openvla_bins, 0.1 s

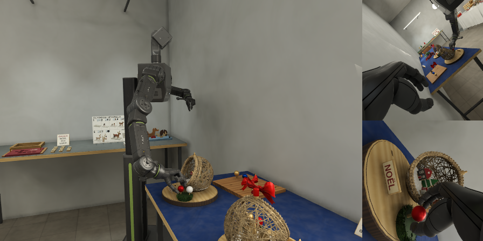R -5 297 1112, 58 81 -2, 57 -39 72, 36, tips 12 15 104, 20 63 105, 5 64 106, -9 34 52, -18 33 47. L 69 -90 1968, 12 94 -32, -22 33 92, 22, tips 12 -22 104, 20 -56 106, 5 -57 105, -8 -34 56, -18 -33 50. Base. Camera 473, -2 -99 -10

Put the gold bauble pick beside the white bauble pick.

126 126 128 128 128 128 112 128 128 128 128 128 128 128 128 128 128 128 128 128 128 128 128 128 128 128 128 128 70 128 128 128 128 128 128 128 128 128 128 128 128 128 128 128 128 128 128
